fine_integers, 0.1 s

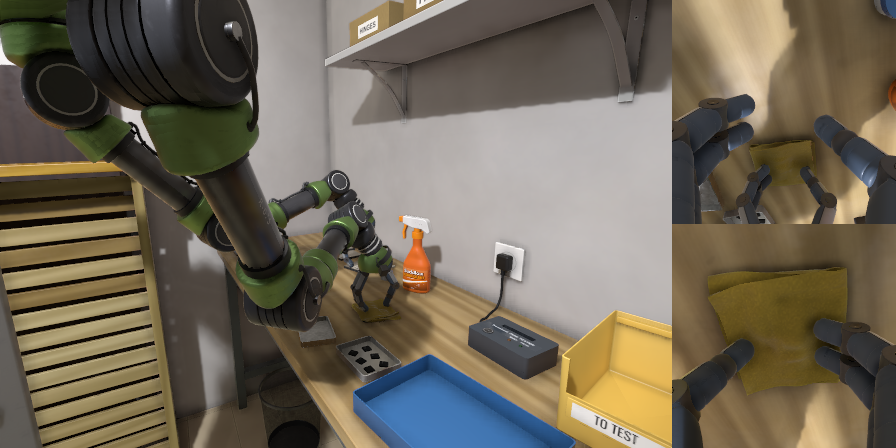R 622 -40 830, 0 0 -100, -85 53 0, 44, tips 0 -31 145, 12 30 147, -12 30 147. L 709 78 897, -6 -9 -99, 74 -68 2, 44, tips 0 31 145, 12 -30 147, -12 -30 147. Camera -73 -571 1237, 70 67 -22, 69 -73 -2
62245,-4024,83007,15227,-27428,-13,4430,0,-3121,14538,1151,2993,14651,-1152,3044,14652,70905,7827,89684,28223,12403,-1325,4400,0,3122,14537,1152,-2950,14667,-1151,-3025,14683

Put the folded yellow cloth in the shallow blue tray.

62255,-3986,81983,15262,-27441,-9,4439,0,-3093,14581,1152,3022,14657,-1151,3081,14678,70888,7804,89683,28219,12402,-1327,4389,0,3173,14519,1152,-2940,14673,-1152,-3049,14653
